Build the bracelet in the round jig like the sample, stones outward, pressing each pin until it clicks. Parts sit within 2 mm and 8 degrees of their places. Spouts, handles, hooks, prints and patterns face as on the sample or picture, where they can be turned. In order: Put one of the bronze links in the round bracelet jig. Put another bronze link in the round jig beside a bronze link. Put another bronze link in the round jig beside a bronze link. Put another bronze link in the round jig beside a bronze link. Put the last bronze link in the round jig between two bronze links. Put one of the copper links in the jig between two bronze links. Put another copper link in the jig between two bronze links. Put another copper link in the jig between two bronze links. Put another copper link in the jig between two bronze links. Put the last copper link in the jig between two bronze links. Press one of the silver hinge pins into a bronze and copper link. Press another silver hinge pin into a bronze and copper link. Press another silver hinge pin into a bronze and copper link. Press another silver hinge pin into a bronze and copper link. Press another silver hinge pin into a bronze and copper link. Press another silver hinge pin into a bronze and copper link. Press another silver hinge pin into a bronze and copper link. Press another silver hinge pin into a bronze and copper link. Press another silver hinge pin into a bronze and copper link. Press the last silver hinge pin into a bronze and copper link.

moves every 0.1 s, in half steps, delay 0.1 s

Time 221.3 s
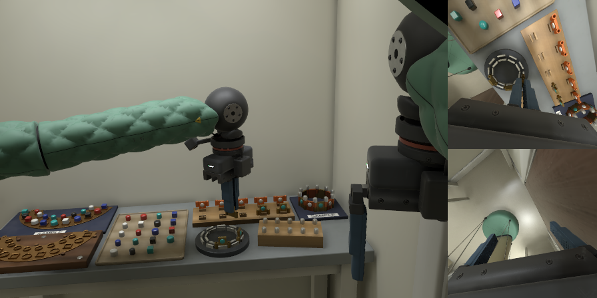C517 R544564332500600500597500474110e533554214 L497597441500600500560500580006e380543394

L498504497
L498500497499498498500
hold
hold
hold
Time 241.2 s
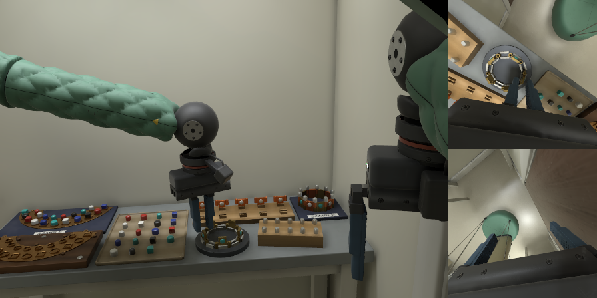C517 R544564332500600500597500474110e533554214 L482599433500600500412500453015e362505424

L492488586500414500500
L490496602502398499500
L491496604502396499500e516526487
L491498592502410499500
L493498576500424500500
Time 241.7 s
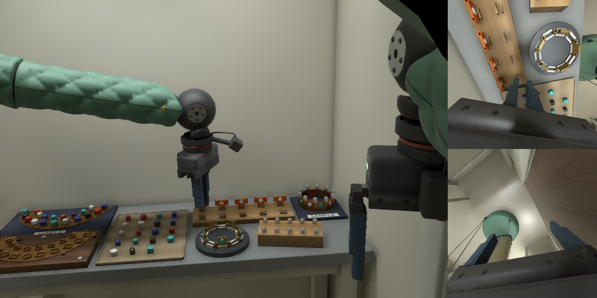C517 R544564332500600500597500474110e533554214 L480598457500600500476500403016e363510422

L493500552502446499500
L496504531502466499500
L497506514502484499500
L499502506
hold
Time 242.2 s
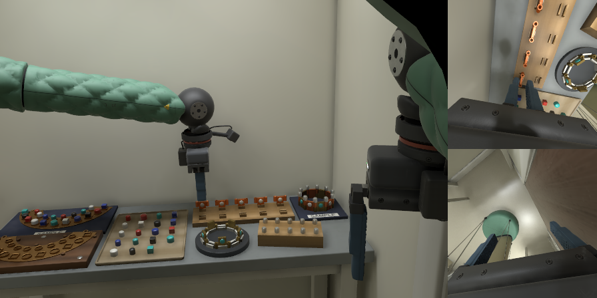C517 R544564332500600500597500474110e533554214 L480599466500600500505500400015e365511421

L496498498500500500500
hold
hold
L499496498
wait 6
L497502499
L497508499
L497516499
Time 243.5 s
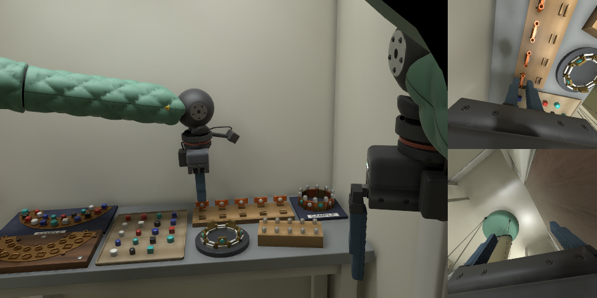C517 R544564332500600500597500474110e533554214 L480601466500600500505500400015e366512421

L497520499
L499516498
L499508498
hold
hold
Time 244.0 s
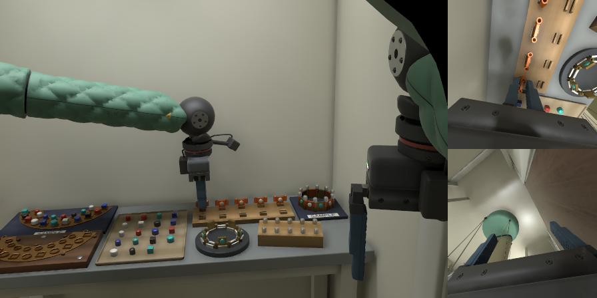C517 R544564332500600500597500474110e533554214 L480605466500600500505500400015e367513420

L499496498500500500491
hold
hold
hold
hold
L496496498502500499497
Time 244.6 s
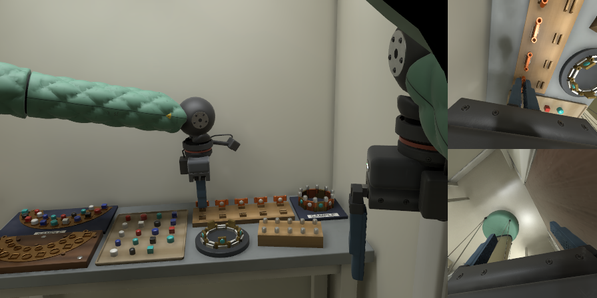C517 R544564332500600500597500474110e533554214 L480605466500600500505500400006e367513420

hold
L497498499500500500500
L499496498500500500506
L499496498
hold
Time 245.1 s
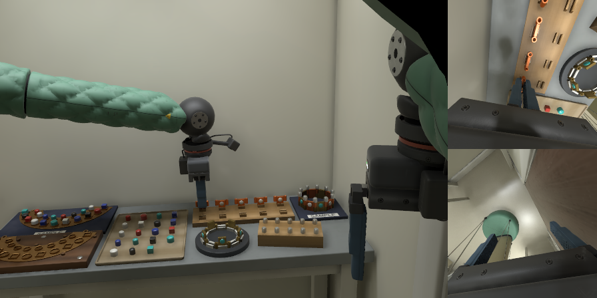C517 R544564332500600500597500474110e533554214 L480604466500600500505500400006e367513420

hold
L497488499
L498478497
L497462492500502500500
L500454481500506500500
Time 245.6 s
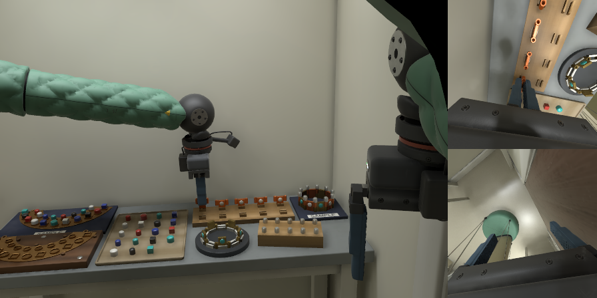C517 R544564332500600500597500474110e533554214 L480602466500600500505500400006e366512420

L503462457500518500500
L507478431500530500500
L510488410500538500500
L511494395498544501500
L512498390498546501500
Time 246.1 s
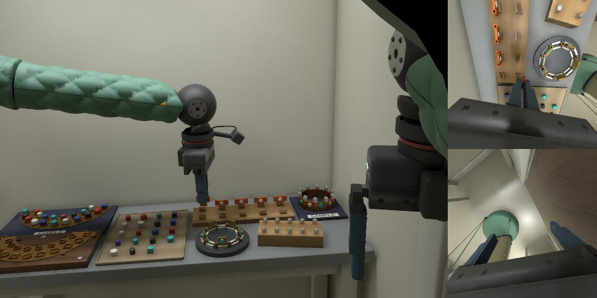C517 R544564331500600500597500474110e533554214 L482595447500600501477501403006e362510422

L512498394500544500500
L511498407500538500500
L509500422498532501500
L504506447497522499500
L503508467499514498500
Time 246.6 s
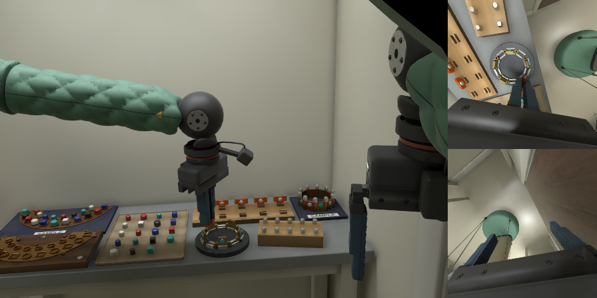C517 R544564332500600500597500474110e533554214 L485596425500600500448500415006e363511421

L499508484500508500500
L500504493
L498500497500500500500
hold
hold
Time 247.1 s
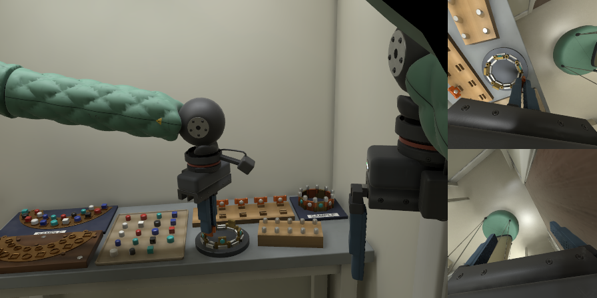C517 R544564332500600500597500474110e533554214 L486598423500600500445500416006e363512421

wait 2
L499502498500498500500
L499508498
L499514498500498500500
L497518499500498500500
L497514499
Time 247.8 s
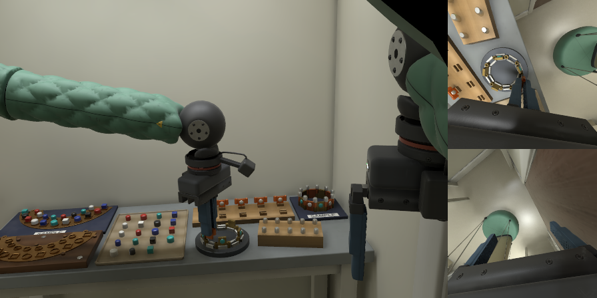C517 R544564332500600500597500474110e533554214 L486600423500600500446500416006e364513420

L498506501502498499500
L501500502
L502498503
L499498503
L498500501
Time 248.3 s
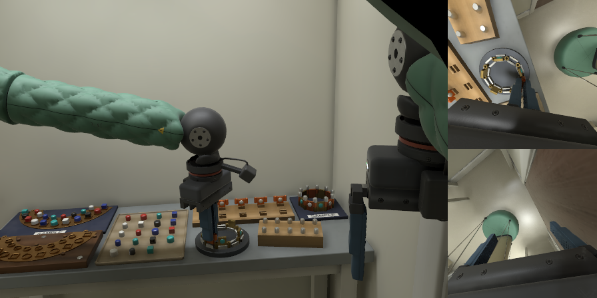C517 R544564332500600500597500474110e533554214 L486602424500600501447501415006e364514419

L497506499
L499508498
L497508499
L497504499
hold
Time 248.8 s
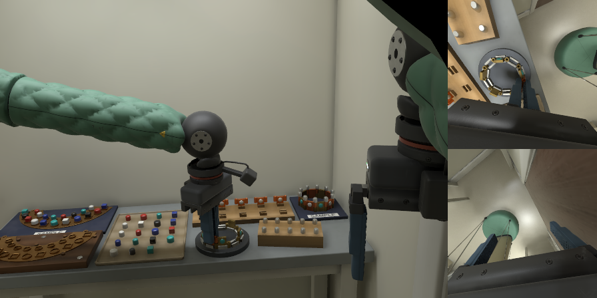C517 R544564332500600500597500474110e533554214 L486604424500600501447500415006e365514419

hold
L499498498500500500510
hold
hold
hold
hold
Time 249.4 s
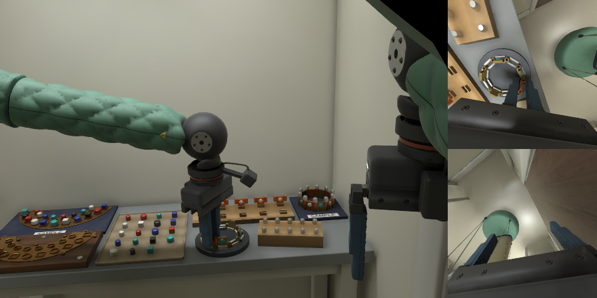C517 R544564332500600500597500474110e533554214 L486605424500600501447500415016e365515419

hold
hold
hold
hold
hold
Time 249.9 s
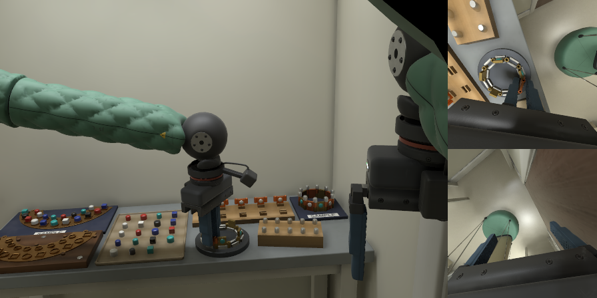C517 R544564332500600500597500474110e533554214 L486605424500600501447500415016e365515419

L497488499
L498478501
L499470510500496500500
L501466523500490500500
L503472548500478500500
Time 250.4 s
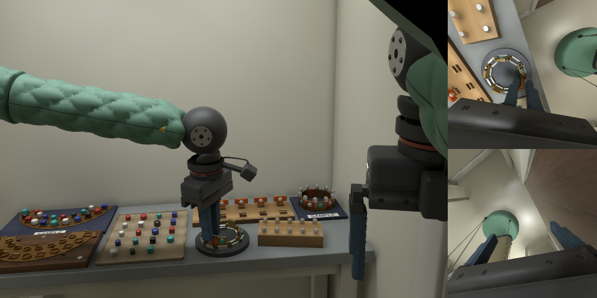C517 R544564332500600500597500474110e533554214 L487601425500600501448501415016e365513420

L506486572499468498500
L510494592499462498500
L511496601500460500500
L511496601500458500500
L512496595502460499500
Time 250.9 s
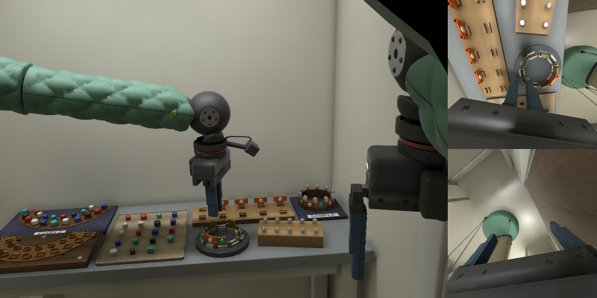C517 R544564332500600500597500474110e533554214 L489598445500600500474500404016e369511421

L509496583502464499500
L507496565502472499500
L502502544503482501500
L500506526503488501500
L499504510
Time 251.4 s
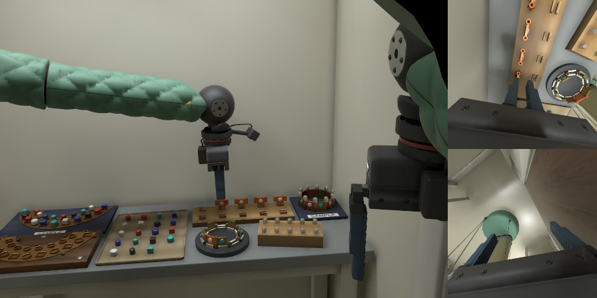C517 R544564332500600500597500474110e533554214 L491599465500600500502500400016e376510421

L499500503
hold
hold
hold
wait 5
L496502498
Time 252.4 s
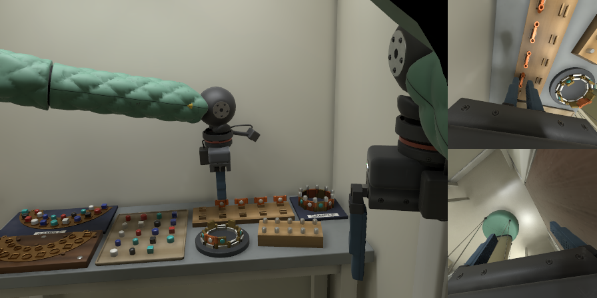C517 R544564332500600500597500474110e533554214 L491600466500600501505501400016e378511421

L496508498e517514489
L497516499e518516488
L499520498
L496518498
L498508497
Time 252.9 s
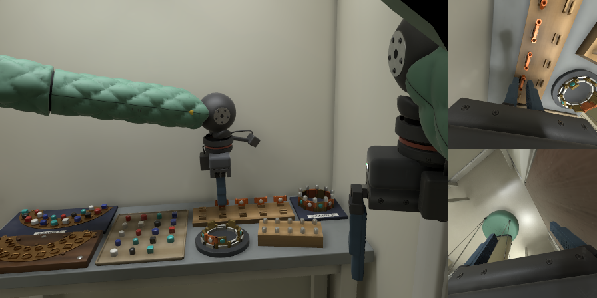C517 R544564332500600500597500474110e533554214 L491604466500600501505501400016e379513419

L497500499
hold
L496498498500498500490
hold
hold
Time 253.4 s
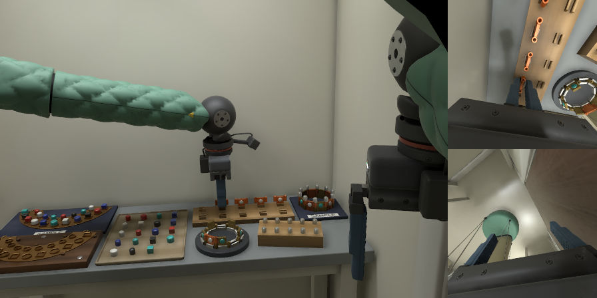C517 R544564332500600500597500474110e533554214 L491605466500600500505501400006e379513419

L497496499
hold
L497496499500500500497
hold
L499496498
L499496498500500500506
L499492498
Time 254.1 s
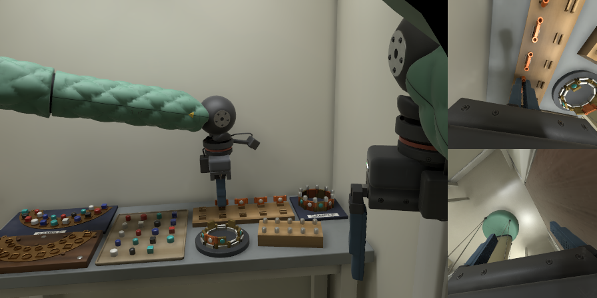C517 R544564332500600500597500474110e533554214 L491605467500600500505500400006e379513419

L497484499
L497470495
L500458488499496498500
L502456470499488498500
L506468443500478500500
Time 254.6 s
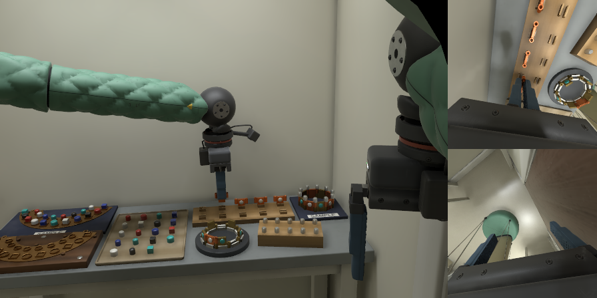C517 R544564332500600500597500474110e533554214 L492598465500600500508500400006e377512420

L510482417500468500500
L514492400500460500500
L514498393500454500500
L516498392500454500500
L514498400498458501500
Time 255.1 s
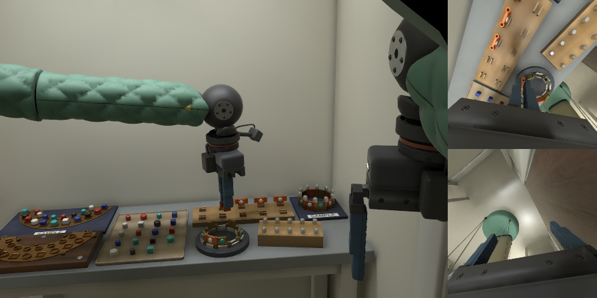C517 R544564331500600500597500474110e533554214 L495595442500600501540501408006e373517417

L512498416498464501500
L508504432500472500500
L504508455500482500500
L501508476500490500500
L501504490
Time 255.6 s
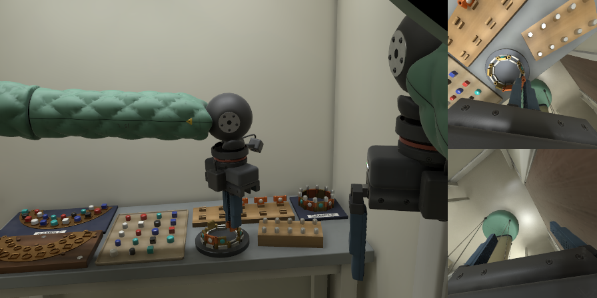C517 R544564332500600500597500474110e533554214 L498597425499600500562501421006e374525412

L499502498
hold
L498498497
hold
hold
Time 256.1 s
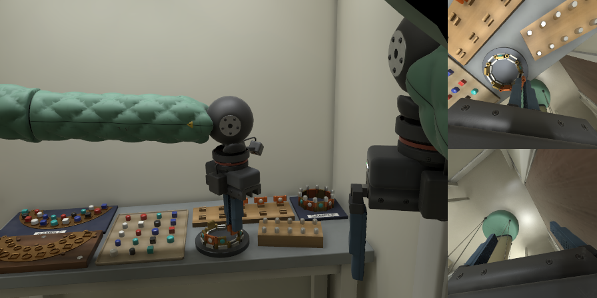C517 R544564332500600500597500474110e533554214 L498598424500600500563500422006e374525411

hold
L497500499
L499506498
L499514498499498498500
L499518498
L497514499
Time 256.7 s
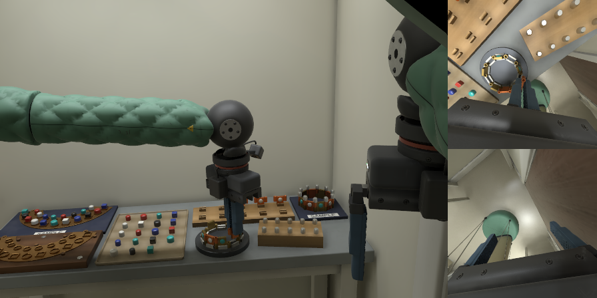C517 R544564332500600500597500474110e533554214 L498600424500600500563500423006e374526410

L496506501
L494500502
L495498503
L497498502
L497500502
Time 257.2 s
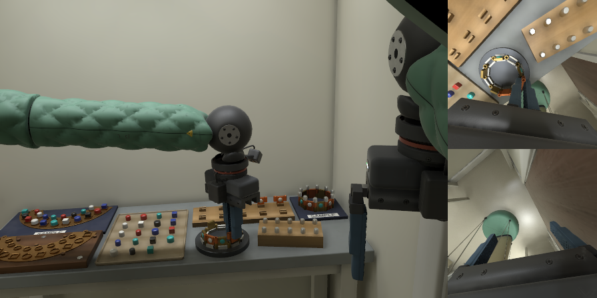C517 R544564332500600500597500474110e533554214 L498602425500600500563500423006e374527410

L497506499
L496508498
L498506497
L499504498
Le510506493
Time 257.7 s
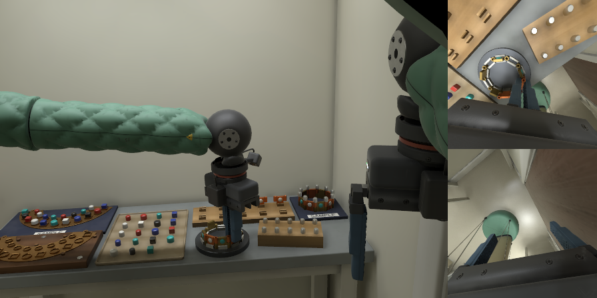C517 R544564332500600500597500474110e533554214 L498604425500600500563500423006e374528409

hold
hold
hold
L499498498500500500510
hold
hold
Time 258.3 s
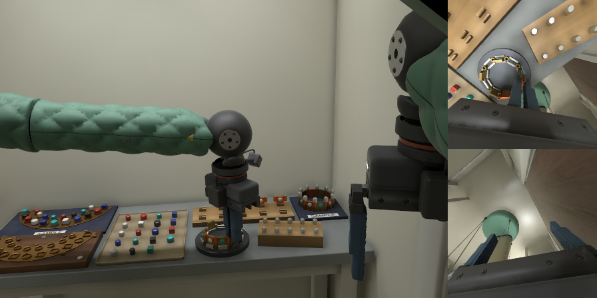C517 R544564332500600500597500474110e533554214 L498605425500600500563500423007e374528409

hold
hold
hold
L496496498
hold
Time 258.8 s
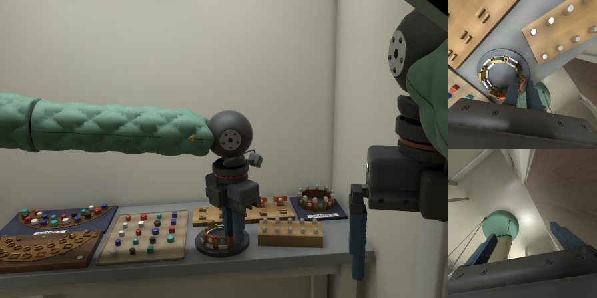C517 R544564332500600500597500474110e533554214 L498605425500600500563500423016e374528409

L497492499
L497484499
L499474506502502499500
L500466514502508499500
L504468536500516500500
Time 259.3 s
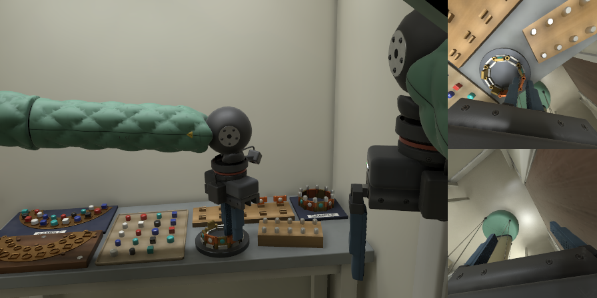C517 R544564332500600500597500474110e533554214 L498601426500600500562500422016e374526410

L507478562500528500500
L511488586500538500500
L511494598500542500500
L511496601500544500500
L511496598500544500500
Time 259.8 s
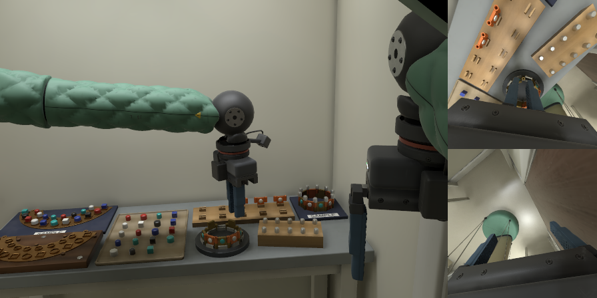C517 R544564332500600500597500474110e533554214 L500598446500600500537500407016e381516417

L510496589502540499500
L506496575502534499500
L503500553502524499500
L502502537502516499500
L499504517500508500500
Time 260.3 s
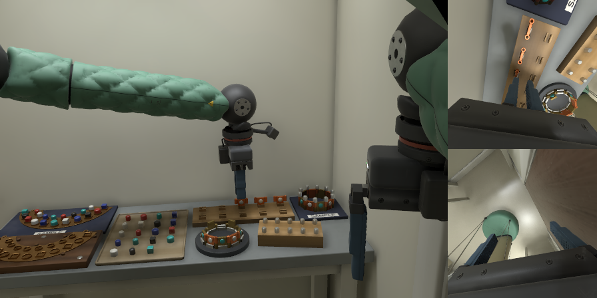C517 R544564332500600500597500474110e533554214 L503599465500600500507500400016e389510419

L499502506500504500500
L498500501
hold
L498498497
hold
